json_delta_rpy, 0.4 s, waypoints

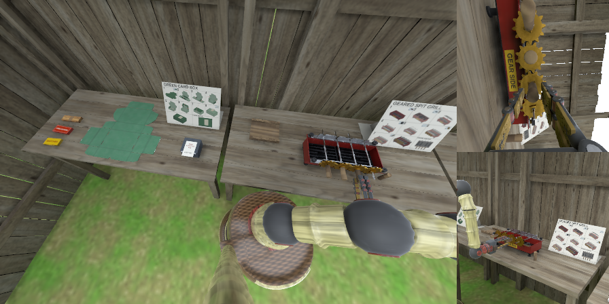R 150 -569 121, 93 -36 2, -2 0 100, 40. Base. Camera 33 172 923, 46 -8 -88, -18 -98 0

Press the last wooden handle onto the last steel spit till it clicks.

{"arm": {"position": {"x": -18.0, "y": 6.0, "z": -0.2}}, "base": {"forward": -0.1, "left": 0.0, "turn_left": 0.0}}
